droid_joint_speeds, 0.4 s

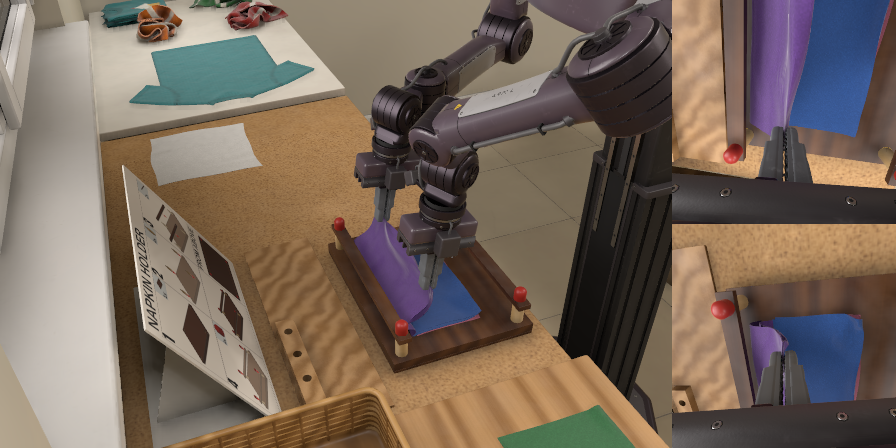R joints -5 8 -32 99 4 -85 118, 399 -67 117, 13 0 -99, -99 -1 -13, 2. L joints 71 35 -114 100 -53 -28 61, 398 136 117, 13 0 -99, -99 -1 -13, 2. Torso joints 917. Base. Camera 751 871 814, -22 -78 -58, -95 30 -5

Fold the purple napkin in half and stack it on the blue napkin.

[-0.15, 0.40, -0.43, 0.12, 0.28, 0.43, 0.25, 1.00, -0.19, 0.05, -0.22, 0.19, 0.44, -0.51, -0.07, 1.00, -0.002, 0.000, 0.000, 0.000]
